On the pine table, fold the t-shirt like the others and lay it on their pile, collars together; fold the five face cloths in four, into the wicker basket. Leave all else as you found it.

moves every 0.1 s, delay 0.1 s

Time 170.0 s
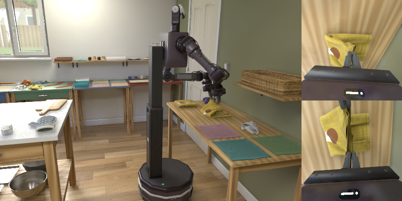C515 R653637719518596521596479517003e616560634 L646637752525596488595479525004e541585763

R521514505502501494500 L521514506502498494500
R519514505502501494500 L519514505502499494500
R517513505501501494500 L517513505501499495500
R513511504 L512511504500499496500
R508507502501500497500 L508507503501500497500
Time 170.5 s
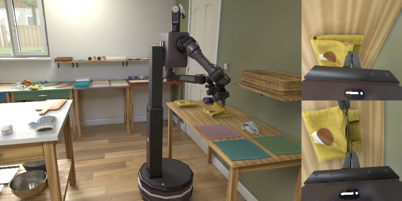C515 R665645722528593523594469515003e616561637 L657645755534594491592469526004e548585762

R503503501 L503504501501500498500
hold
hold
hold
hold
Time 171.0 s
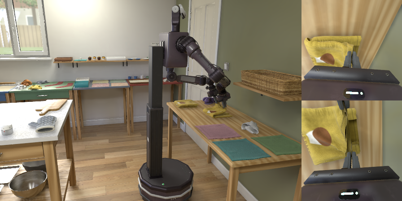C515 R667647722530592524593466515003e616562637 L660647755537593491591467526004e549585762

hold
L499499501
hold
L499499501
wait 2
R502501501 L502501502500500499500
R505503501500501499500 L505503502
R509506502500501497500 L508506503500500498500e509501505
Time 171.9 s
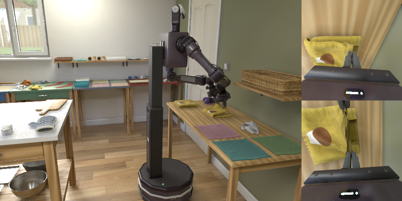C515 R667647723530592524593466515003e616562638 L660647756537592492590466526004e550585762

R512509502500500496500 L511509504500499497500e510501509
R512510501501500497500 L511511505501499497500
R511510501501501497500 L510511505501499496500
R509512502501501497500 L508512503
R508513502500501497500 L508512502501500497500
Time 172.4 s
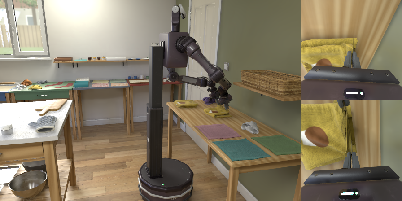C515 R674653723535591525591462513003e617563641 L666653758542591493588462527004e554585765

R507513502500500497500 L508513502501500497500
R506513502500500497500 L506514503500499497500
R504510501 L504510502
R501507500501500499500 L501507501501500499500
R500503500
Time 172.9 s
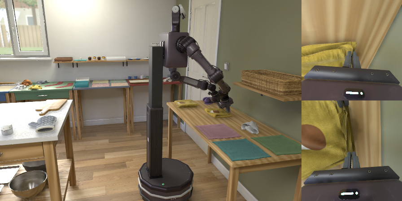C515 R678660724539589525590458513003e617565645 L670660759545589493586458527004e558585765

R499501499500500499500
hold
R499499500
R499499500500500500527 L499500501500500500526
hold
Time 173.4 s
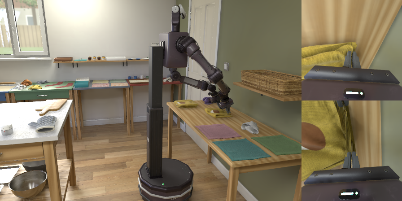C515 R678661724539588525589457512003e617565645 L671661759546589494586457527004e559584765

hold
hold
R499499501
hold
hold
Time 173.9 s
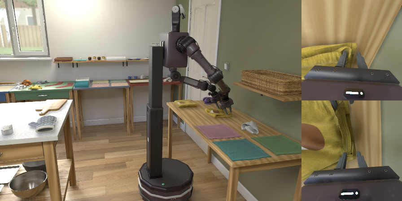C515 R678661724539588526589457512030e617565645 L671661759546589494586457527030e559584766

hold
L499499500
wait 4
R499499500
hold
hold
hold
Le503500511
Le504500523
L499499501e506500528
Le507498527
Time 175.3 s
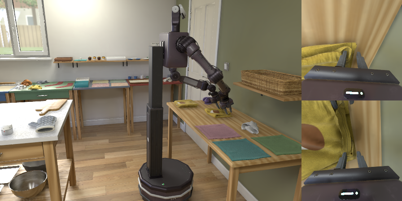C515 R678661724539588526589457512030e617565646 L671661759546589494586457527030e559585770

Le509497527
Le510495526
Le512493525
Le513492524
Le514491523
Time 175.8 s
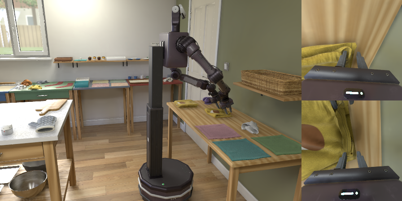C515 R678661724539588525589457512030e617565645 L671661759546589494586457527030e563583785

Le515489521
Le517488520
Le518487518
Le518486516
Le519485515
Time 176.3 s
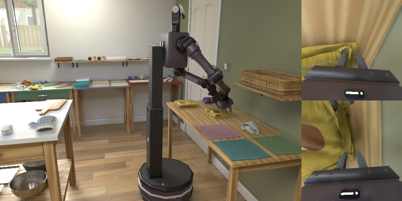C515 R678661724539588525589457512030e617565645 L671661759546589494586457527030e570577797

Le520484513
Le520483511
Le520483509
Le520483507
Le521482505
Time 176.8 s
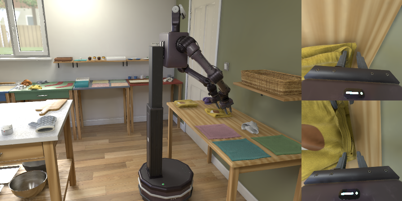C515 R678661724539588526589457512030e617565645 L671661759546589494586457527030e580569805

R501499500 L501499501e518485502
R505499500 L504499502e511492498
R511499501 L509499503
R516498503500500499500 L516499504500500499500
R519498503500501498500 L519498505500500498500
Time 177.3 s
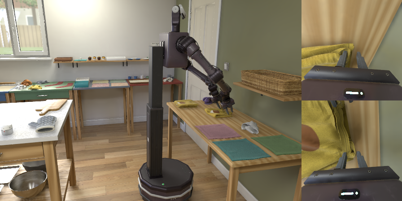C515 R682661725540588526589457512030e617565647 L674661760546589494586457527030e587562806

R518497503500501497500 L518497505500499497500
R511491502 L511491503
R500482500 L500481500
R492479498500500501500 L491478499500501502500
R486483496500499504500e503493490 L485483500499501504500
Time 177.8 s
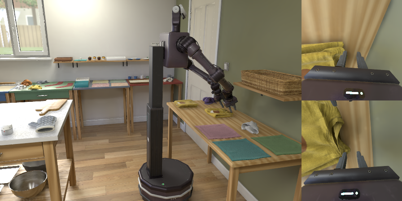C515 R688656726542587525588454512030e619563649 L680656761548587494585455527030e590561805

R482487495499499505500 L482488501499501506500
R479490495498499505500 L478490502499501507500
R498500499500500500500 L505502499500500498500
hold
R499500499
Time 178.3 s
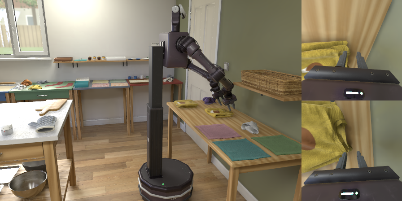C515 R684653725539588525589457512030e620562646 L676653762545589493587459527030e588560810

hold
hold
L498499501
Re492510504
R499499500e484517505
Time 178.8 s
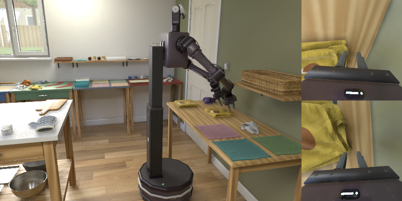C515 R685653725539588525589457512030e620562646 L677653762545589493587458527030e588560809

Re481519507
Re482517508
Re482516509
Re482515511
R499499500e482515512
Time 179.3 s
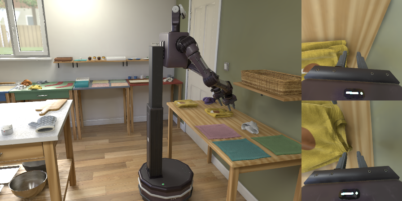C515 R685653725539589525590457512030e609571648 L677653762545589493587458527030e588560809

Re482514513
Re482513515
Re488508512
hold
hold
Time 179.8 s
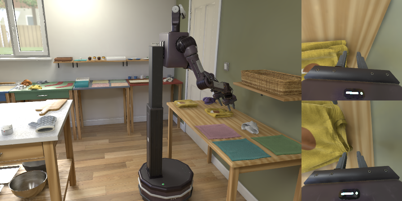C515 R685653725539589526590457512030e599578653 L677653762545589493587458527030e588560809

hold
R494499498500500500525 L494499498500500500525
R488499498 L487499497
R479499497499500500500 L479498496
R474498497 L473497494500500501500
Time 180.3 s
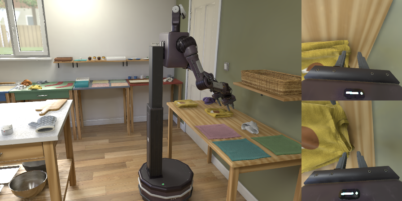C515 R681653724539589525590457512033e598579652 L673653761545589493587458527042e587560810

R470498496500500501500 L470497493
R469498494500500502500 L468497494500500502500
R468497493499500502500 L467496494500500503500
R468496492499500503500 L468494494500501504500e491498510
R468493492499500504500 L467492495499501504500e491496511
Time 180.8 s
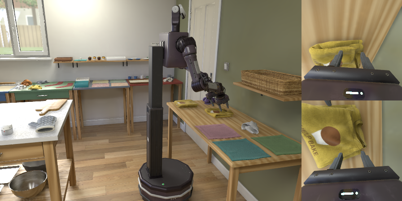C515 R665652722536590524591460513055e588581644 L657651757541591493588462527055e579561817

R468491491499499504500 L467491497499501504500
R469491491499499503500 L467491497499501504500
R470490491499499503500 L468490497499500504500
R471489489499499504500e478501494 L470489498499500504500
R473488487499499505500 L471489498499501504500
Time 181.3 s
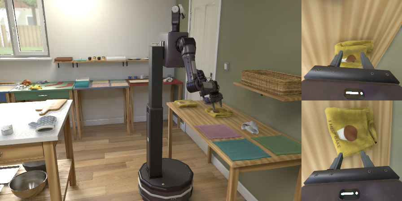C515 R648647717530593523593466515055e578580636 L639646756534593491591469526055e572559823

R475487486499499505500 L473488499500501503500
R479486485499500504500 L476488499500501503500
R484489488499500504500 L481491499
R490492492 L488494500500500501500
R495496496 L494497500
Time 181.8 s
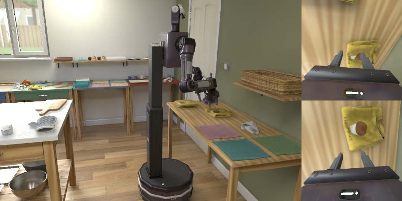C515 R637641710522595522595474516055e566581635 L627641755530595490593473525055e567558827

hold
hold
hold
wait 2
L499499499
L499499498
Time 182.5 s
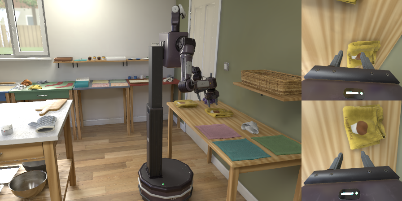C515 R636640709522595522595474516055e565581635 L626640755530595490593474525055e566558828

hold
hold
hold
R501503502 L502503498
R504508505 L506508495
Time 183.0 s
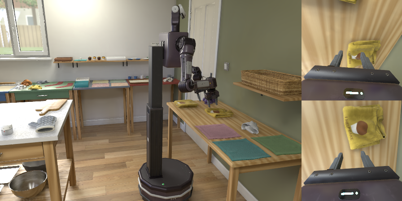C515 R637640709522595522595474516055e565581635 L626640755530595490593474525055e566558828

R508514508 L510514492
R511519510 L513519491
R510522509 L512522491
R507523508 L509523493
R504524505 L505523495
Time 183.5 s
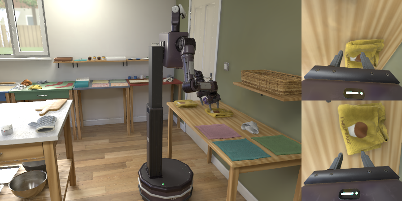C515 R642650714522595522595474516055e572581637 L632650751529595490593474525055e570562822

R503524503 L502524497e507505490
R503524502 L501525498
R502524502 L501524499
R501519501 L500520500
R499513500 L500513499
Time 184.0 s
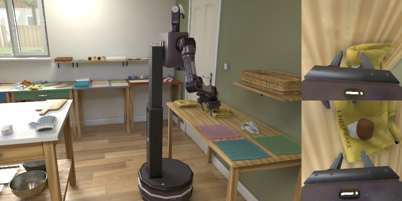C515 R644664716522595522595474516055e577582639 L634664749529595490593474525055e573565816

R499506500 L499506500
hold
hold
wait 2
R499501500500500500482 L499501500500500500483
R499502500 L499502500
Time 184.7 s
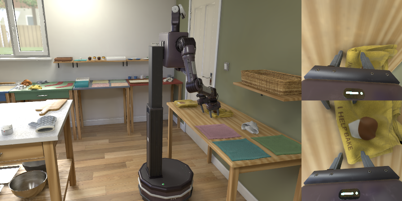C515 R644666716522595522595474516055e578582640 L634666749530595490593474525055e573566815

hold
hold
L500500499
hold
hold
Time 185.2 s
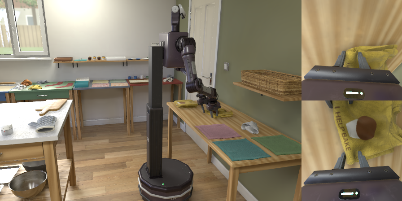C515 R644667716522595522595474516037e578582640 L634667749529595490593474525038e573566815

hold
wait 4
R499500500500500500485 L499501500500500500484
R499501500 L499502500
hold
hold
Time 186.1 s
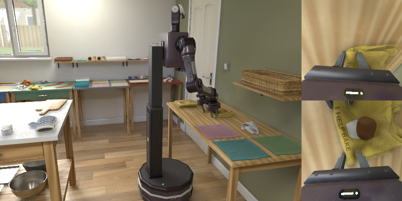C515 R644667716522595522595474516035e578582640 L634667749529595490593474525038e573566814

hold
R500500500500500500497
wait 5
R499501499500500500480 L499500499500500500478
L499501499
hold
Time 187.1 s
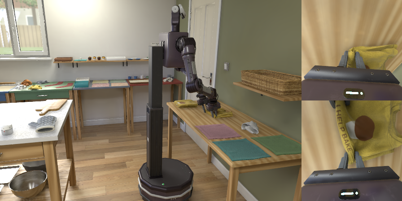C515 R644667716522595522595474516020e578582640 L634667749529595490593474525022e573567814

hold
hold
hold
hold
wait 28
R499498499500500500500 L500497501500500500500
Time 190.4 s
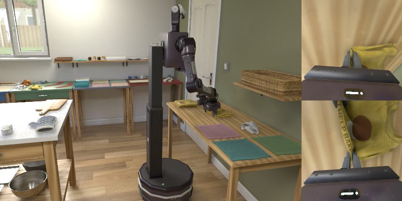C515 R644667716522595522595474516007e578582640 L634667749530595490593474525008e573567814

R499492499500500498500 L501491501500500498500
R500483500501501496500 L504482502501499496500
R501475500501501495500 L505475502501499495500
R501471500501501494500 L505470502502499494500
R502469500502501493500 L504469501502499493500
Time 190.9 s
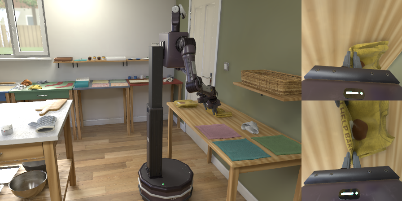C515 R644660716527594523594469516007e577581636 L636660750534594491592469526008e572565818

R503468500502501493500 L505468501502498492500
R504468500502502493500 L505468502502498492500e500489511
R504469501502502492500 L505468501501499492500
R504469501501501492500 L504469501501499493500
R505468501501501493500 L503469502502498493500
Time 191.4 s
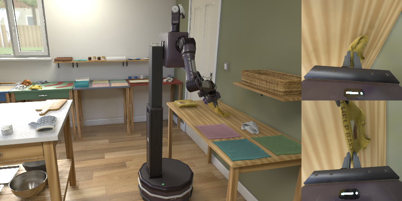C515 R646643716540588525589457512007e576577628 L639643750547588494586456527007e571559824

R504467501502502493500 L503468501502498492500
R504468500502502492500 L503468501502499492500
R503468500502501492500 L503467501502499492500
R503468500502501492500 L503468501502499493500
R503468501501501493500 L503469500502499493500
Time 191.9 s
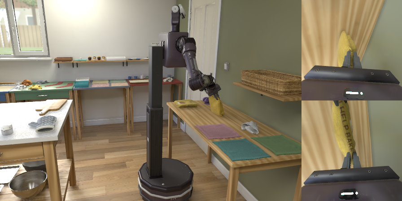C515 R649625717552581526583445508007e580572622 L641625751558581498578444528007e570554829

R503469501501501493500 L503469501502498493500
R502472500502502493500 L501472501501499493500
R501479500501501495500 L501478501501499495500
R500486500501501497500 L501485501501499496500
R500493499
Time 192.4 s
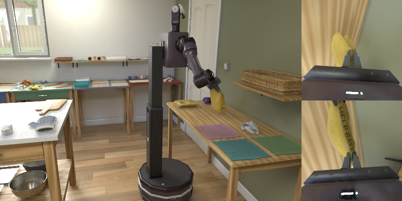C515 R650610717561574527576435505007e586567617 L642610752567574502571435528007e570550831

R499497499500500499500 L499497500
R499499500 L499499499
R499499500500500499500
hold
hold
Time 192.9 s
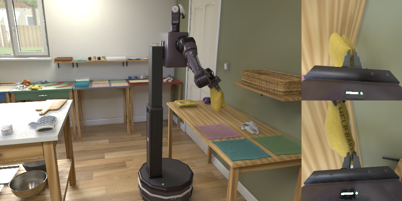C515 R651608717562574527575434505007e587566617 L643608752568573502570434528007e571549832

hold
hold
hold
hold
hold
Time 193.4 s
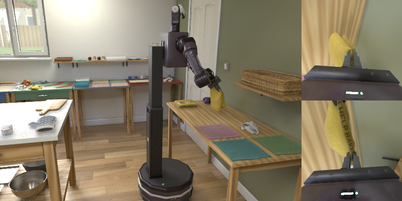C515 R651608717562573527575434505007e587566617 L643608752568573502570434528007e571549832

hold
hold
hold
hold
hold
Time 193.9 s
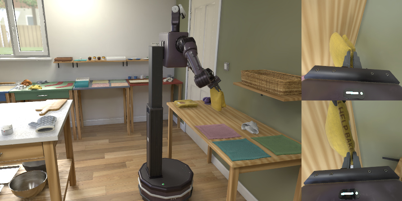C515 R651608717562573527575434505007e587566617 L643608752568573502570434528007e571549832

hold
hold
hold
hold
B499501500
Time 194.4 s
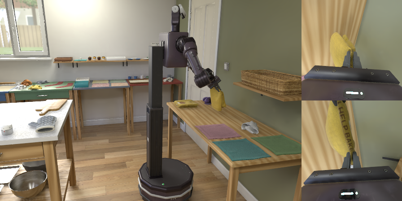C515 R651608717562573527575434505007e587566617 L643608752568573502570434528007e571549832

B497507500
B493517500
B488527501
B483535501
B480543501
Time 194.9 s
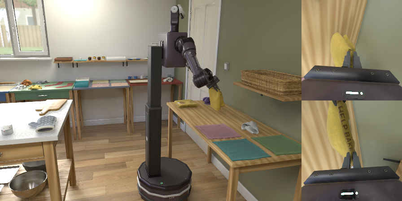C515 R647609721562574527576435505007e583566623 L639609756568573502570434527007e567549838

B477550501
B475554501
B473557501
B472559501
B472560501
